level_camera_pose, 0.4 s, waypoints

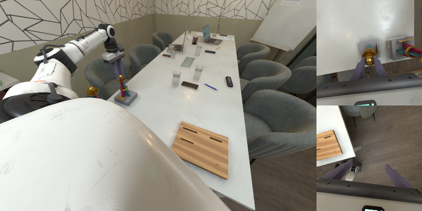R 524 253 -74, 0 100 0, 66 0 -75, 128. L -258 390 637, 0 100 1, -47 1 -88, 32. Base. Head 48 47. Camera 596, 0 73 68, 100 0 0
R631563231500600500566500425128 L435598409500600501453501412032 B500500500 E500500

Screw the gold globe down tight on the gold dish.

L435598409500600501417501444026
